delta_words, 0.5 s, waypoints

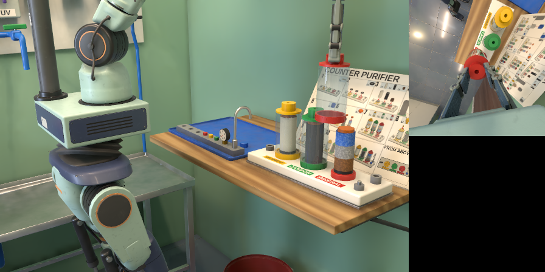R 303 123 1049, -2 100 0, 31 1 95, 39. Base. Camera 479, -1 29 96, 100 3 0

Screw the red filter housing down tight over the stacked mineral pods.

R right 42 down 12 away 8 ccw 10 close 9 B500500500
